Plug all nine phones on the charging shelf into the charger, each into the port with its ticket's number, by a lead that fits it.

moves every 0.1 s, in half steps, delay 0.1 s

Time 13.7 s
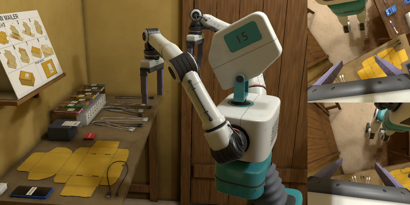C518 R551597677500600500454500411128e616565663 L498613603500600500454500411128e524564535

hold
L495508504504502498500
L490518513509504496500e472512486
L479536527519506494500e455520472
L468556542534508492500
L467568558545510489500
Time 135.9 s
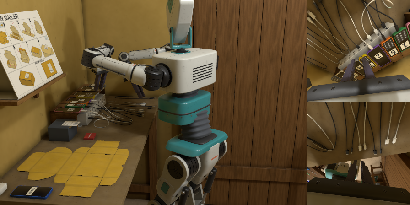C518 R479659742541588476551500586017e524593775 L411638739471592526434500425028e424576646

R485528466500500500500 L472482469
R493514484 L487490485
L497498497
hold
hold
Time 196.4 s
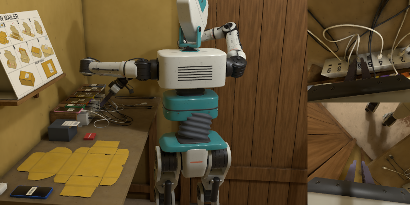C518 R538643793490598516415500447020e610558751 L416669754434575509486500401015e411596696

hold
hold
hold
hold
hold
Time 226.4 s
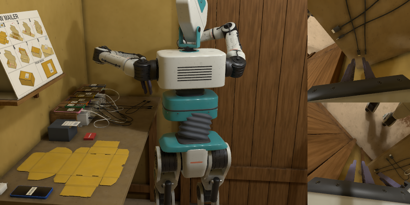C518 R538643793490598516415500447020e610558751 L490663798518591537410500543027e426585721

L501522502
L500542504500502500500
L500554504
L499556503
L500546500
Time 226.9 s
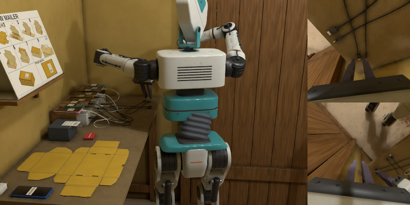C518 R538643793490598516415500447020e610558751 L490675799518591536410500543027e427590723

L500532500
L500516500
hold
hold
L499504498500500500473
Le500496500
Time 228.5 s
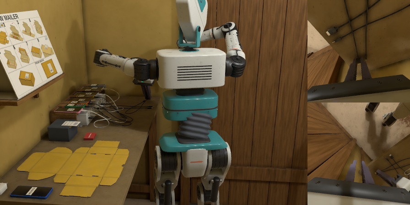C518 R537643793490598516415500447020e610558751 L488667798514591539406500534015e426587721

L458410487500438500500e497446483
L451422482500432500500
L442438478500430500500
L432452472500430500500
L421470466500428500500
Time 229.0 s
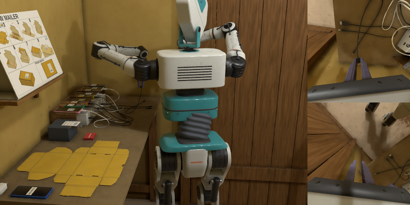C518 R538643793490598516415500447020e610558751 L473647793489591540404501471015e425577716

L416484460498428501500e493486483
L410494459499430503500e489490481
L409498457501432502500e486500478
L408500455501432502500e486504478
L410502454498430501500e487504480
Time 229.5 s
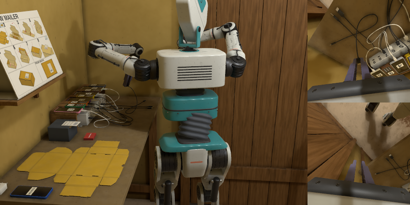C518 R537643793490598516415500447020e610558751 L448645781465591525443501418015e421576710

L415508454498430501500e489508485
L423520461501436502500e491510489
L442550475501458502500
L462576494500482500500
L470582501
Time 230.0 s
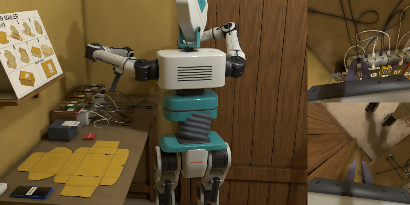C518 R538643793490598516415500447020e610558751 L430656773458591505487500401015e418580707

L474572503
L477556504
L480538505
L488520502500500500500
hold
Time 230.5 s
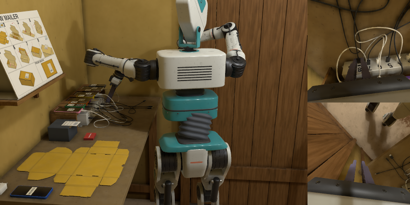C518 R537643793490598516415500447020e610558751 L424669774458591505487500401015e417586707

hold
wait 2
L493500504501500502500
L486500508
L487500505
L489500501
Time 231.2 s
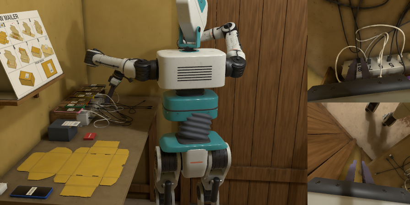C518 R538643793490598516415500447020e610558751 L422669775457590506487500401015e417586707

L487500501499498503500
L484500500500498504500e501496502
Le500496500
hold
hold
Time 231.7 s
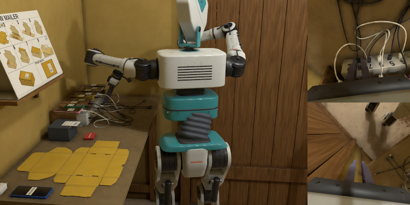C518 R538643793490598516415500447020e610558751 L420669775457590506488500401015e417586707

L491500500
L489500501
L482500501500500504500
L476500502501500506500
L470500501502500508500
L467500502
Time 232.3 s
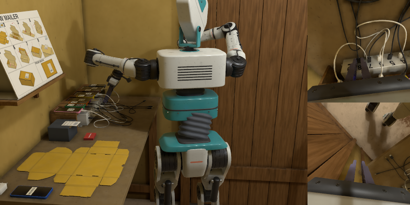C518 R538643793490598516415500447020e610558751 L419669775456590506487500401015e417586707

L473500501500498509500
L473500501
hold
hold
L487500501501498502500
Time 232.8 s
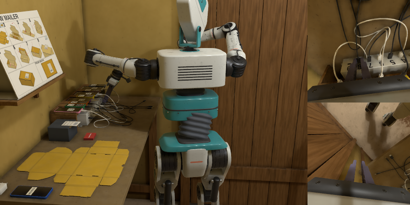C518 R538643793490598516415500447020e610558751 L419669775456589506487500401015e417586707

L498498501499498498510
L500500500
L500500500501500502500
hold
L502496499
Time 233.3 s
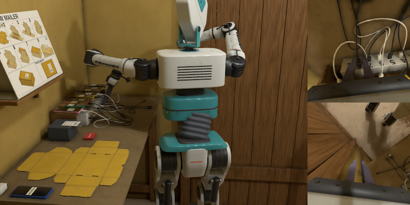C518 R537643793490598516415500447020e610558751 L419669775457590505487500401025e416586707

L511478499
L524454498e504476500
L537426497
L549408498500506500500
L564426512499526498500
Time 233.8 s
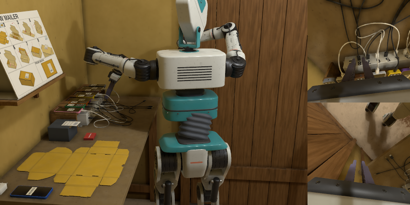C518 R538643793490598516415500447020e610558751 L425657775457590506487500401025e418580706

L573456528499546498500
L574484539498560497500e510488513
L573500544498566497500e510490513
L573506544498568497500
L573508544498568497500
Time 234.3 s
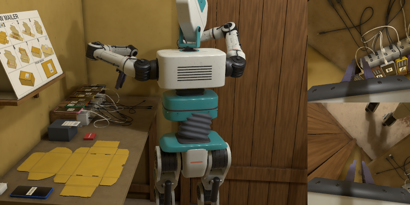C518 R538643793490598516415500447020e610558751 L445649783467591525440500420025e420577710

L575508543498568497500
L574508541496568497500
L573508540496568497500e513500520
L573510537497568499500e514500522
L570516534497570499500e512510521
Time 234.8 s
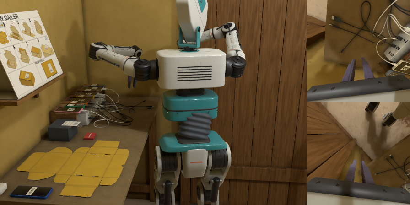C518 R538643793490598516415500447020e610558751 L466651795489593536404500473025e424578715

L563526531497570499500e513518523
L553538525497568499500e513524523
L545546518497564499500e513526523
L529540511497548499500
L515530506500532500500
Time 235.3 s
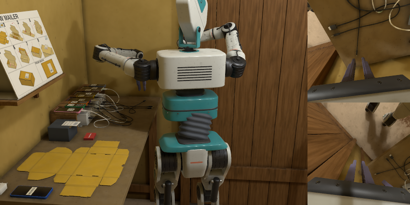C518 R538643793490598516415500447020e610558751 L481660801512594532406500535025e427584722

L508516502500516500500
hold
hold
hold
hold
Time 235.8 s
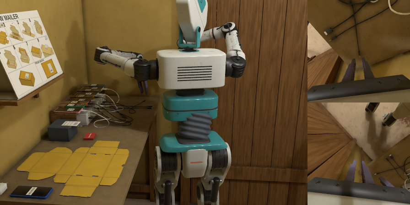C518 R538643793490598516415500447020e610558751 L483663802516594531410500544025e428586722

hold
L498520501
L496542505500502500500
L496554505
L498554505
L499546503
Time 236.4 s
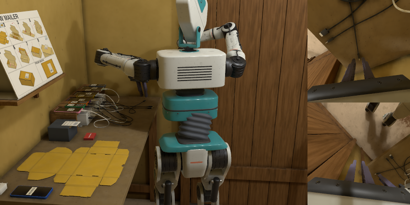C518 R537643793490598516415500447020e610558751 L482672803516594530411501545025e429591724

L498532501
L499516498
hold
hold
hold
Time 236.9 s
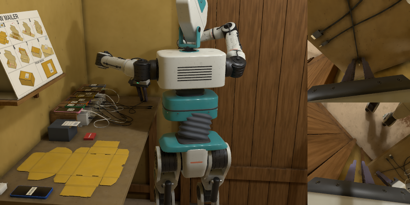C518 R538643793490598516415500447020e610558751 L482678803516594531411500545025e429592724

L502504499500500500475
hold
hold
hold
hold
hold
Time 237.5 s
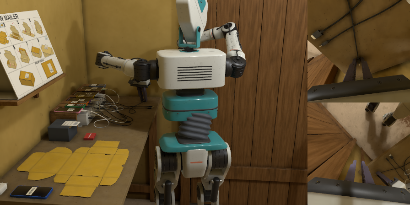C518 R538643793490598516415500447020e610558751 L482678803516594531411500545008e429593724

hold
hold
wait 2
L500480500e498484497
L497452499500496500500
L489418501500480500500
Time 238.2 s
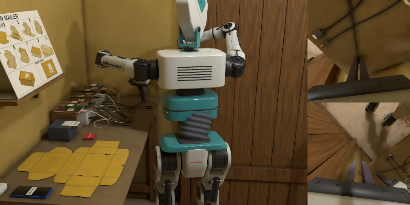C518 R538643793490598516415500447020e610558751 L482673803515594531410500544008e428590724

L485398502500464500500
L479392503498454501500e504442491
L476394502498450501500
L474394503498446501500
L471394502500446500500
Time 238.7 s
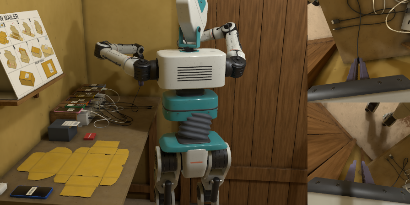C518 R538643793490598516415500447020e610558751 L476644804501594534400500502008e429576721

L469396501500446500500e521448500
L463402500500444500500e526448501
L450414501500442500500e523456501
L432432501500440500500
L414456502500440500500
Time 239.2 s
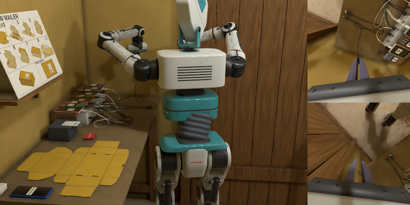C518 R538643793490598516415500447020e610558751 L463618804483594530414501449008e434564721

L401484503498442501500
L402514505499442503500
L411540502501440502500e503512510
L433568499501440502500e504520516
L455586498501444502500e507532524
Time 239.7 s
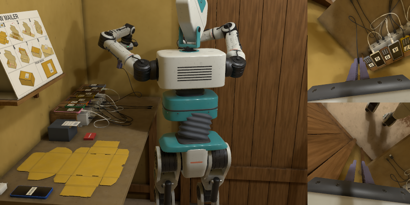C518 R538643793490598516415500447020e610558751 L439624804470594515456500410008e435566723

L467596498501452502500e506540527
L469592499500460500500e506540522
L469578501500474500500e503532514
L470562503502488499500
L471544502502496499500
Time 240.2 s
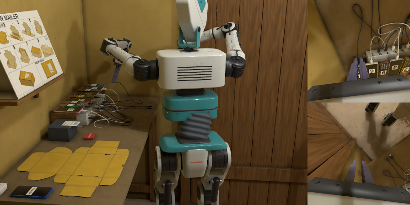C518 R538643793490598516415500447020e610558751 L430647804466594504487500401008e437576728

L476532502500498500500
L486516503
L497504502
hold
hold
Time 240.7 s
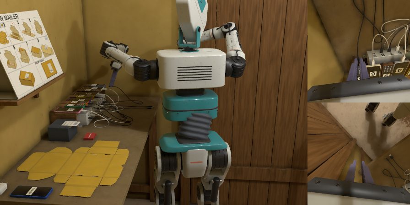C518 R538643793490598516415500447020e610558751 L426652805466594504488500401008e436579729

L493500504501500502500
L487500510
L486500508
L489500504
L487500501501500502500
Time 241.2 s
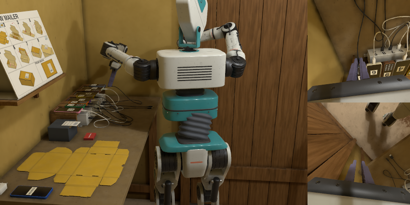C518 R538643793490598516415500447020e610558751 L423652806465594504488500401008e437580729

L487500501
L489498501
L491498500
hold
hold
L484500500500498504500
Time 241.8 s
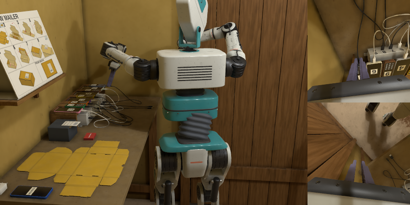C518 R538643793490598516415500447020e610558751 L422652806465594505487500401008e436580729

L477500499
L472500500501500506500
L468498500
L463498500500498509500
L461500499
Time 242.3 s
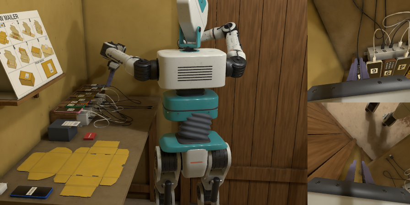C518 R538643793490598516415500447020e610558751 L421652807465594505487500401008e436580729

L465502499
hold
hold
L484500500500496504500
L496498500501496502510
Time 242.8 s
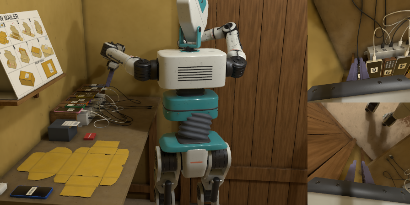C518 R538643793490598516415500447020e610558751 L420652807465594504487500401008e436581729

L499500498501498502500
hold
hold
hold
hold
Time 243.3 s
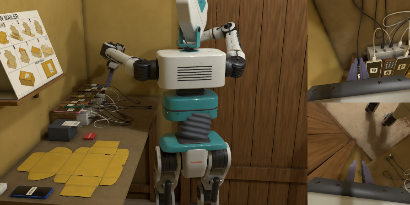C518 R537643793490598516415500447020e610558751 L420652807465594504488500401014e436581729

L500500500500500500500
L501500502
L503496501
L511476499
L523456496500508500507e500470491
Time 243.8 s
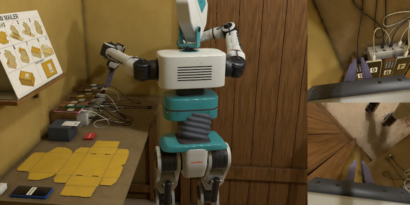C518 R537643793490598516415500447020e610558751 L421648806465594505487500401018e436580729

L539458487500530504500
L552472478501554506500
L554490474503566505500
L555502471503570505500
L556508473503572505500e457500444
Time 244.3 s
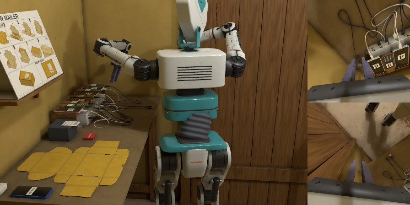C518 R537643793490598516415500447020e610558751 L434643801467591524442500418025e426574716

L559510474503572505500e462502444
L560510471505572504500
L560510471506572503500
L561508470505572502500
L562508468505572502500
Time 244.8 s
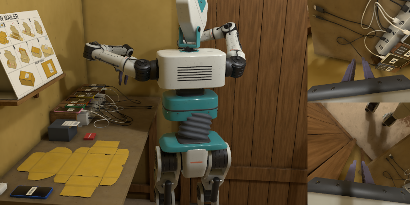C518 R537643793490598516415500447020e610558751 L450646793488588546403500475025e415578701

L562508468507572501500e474524446
L562510468506572499500e481520453
L563510465505572497500
L565508464507572496500
L564508462507572496500
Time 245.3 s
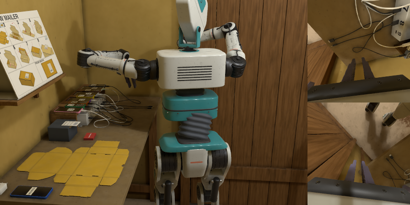C518 R538643793490598516415500447020e610558751 L468648783523584548410500543025e410585689

L563510460507572496500
L560512460506572494500
L555514460505574493500
L552522462503574494500e507502533
L546530463503574494500e512502546
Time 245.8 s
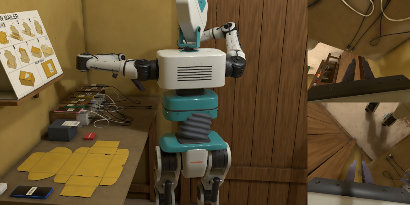C518 R537643793490598516415500447020e610558751 L484652772554580525458501591025e410588691

L537538468502572492500e516508553
L530544472502568492500
L521536479502552495500
L512524484501534497500
L505512493501518497500
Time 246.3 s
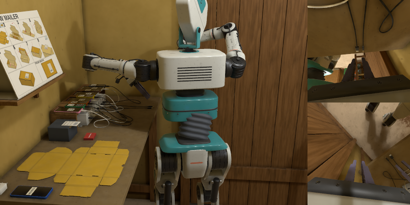C518 R538643793490598516415500447020e610559751 L491662765564577493511500599025e415592705

L501504497
hold
hold
L501520502501500502500
L501542502
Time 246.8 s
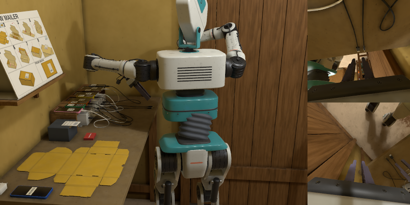C518 R538643793490598516415500447020e610559751 L491664765564576491513500599025e415593706

L500554500
L498556501500500500500e508514514
L498546501
L500532500
L500516500
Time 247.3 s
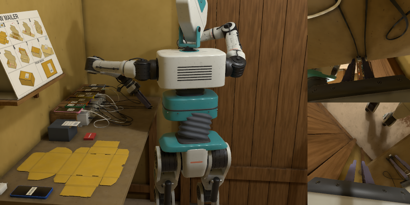C518 R538644793490598516415500447020e610558751 L491677765564576491514500599024e417597708

L500504500
L500504500500500500475
hold
hold
hold
hold
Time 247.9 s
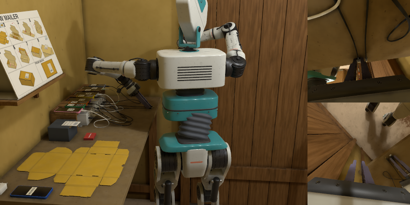C518 R538643793490598516415500447020e610558751 L491677765564576491514500599015e417597708

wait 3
L500478500501498502500
L497450504500492500500
L491434509500468500500
L485432513500444500500
L478438517500432500500e472476417
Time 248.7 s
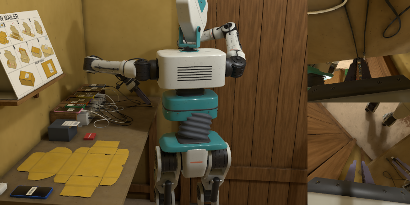C518 R538643793490598516415500447020e610558751 L490666766564577503496500600015e412593698

L476448518499430498500e478480420
L476452518499430498500
L474454519499430498500
L470456517499430498500
L466460517499430498500
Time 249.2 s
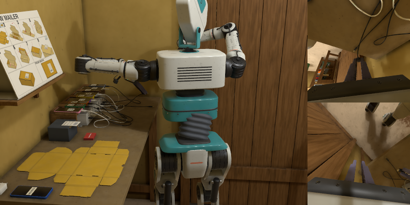C518 R538643793490598516415500447020e610559751 L483652771549576543435499576015e408591680

L460466518499428498500
L453474519500426500500
L446484519500424500500
L441490517500424500500
L436496517500426500500
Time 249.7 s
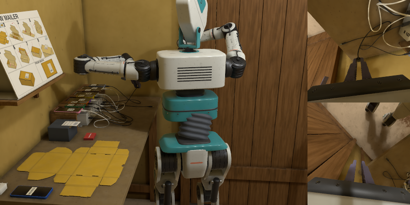C518 R538643793490598516415500447020e610559751 L470644776511576564401500516015e408589683

L435498516500426500500e516468565
L433500512500426500500e524462571
L434502509500426500500
L436500508500426500500
L438500507500426500500
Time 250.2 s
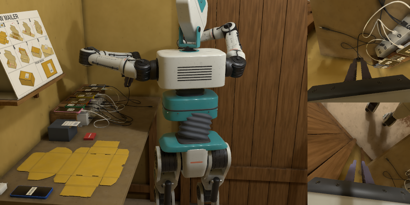C518 R538644793490598516415500447020e610558751 L452644780466576556414500448015e415581701

L438500505500426500500
L442500503500426500500e540488563
L445506501500426500500e539492558
L452514500501428502500e538504555
L463542500501450502500e524522539
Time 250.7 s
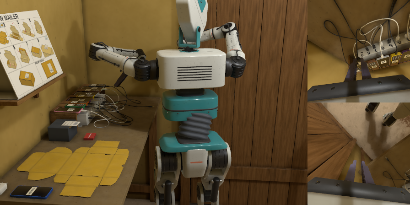C518 R538643793490598516415500447020e610558751 L435645781437576515476500403015e426579718

L473574501500476500500e510534522
L477586504e501538511
L480580509502500499500e503530510
L480562513e501528506
L479544516e504520507
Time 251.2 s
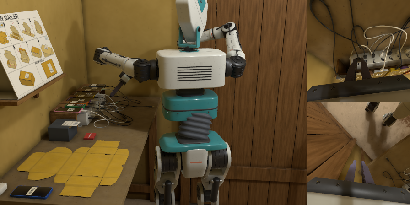C518 R537643793490598516415500447020e610558751 L429664782435576508487500401015e428588723

L485524511500500500500e502510503
hold
hold
hold
hold
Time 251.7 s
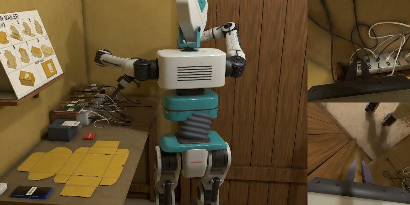C518 R538643793490598516415500447020e610558751 L426668784435576508487500401015e428589723

hold
hold
hold
hold
hold
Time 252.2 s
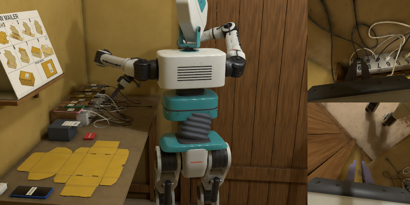C518 R538643793490598516415500447020e610558751 L426668784435576508487500401015e428589723

hold
hold
L500502500
hold
L494500501
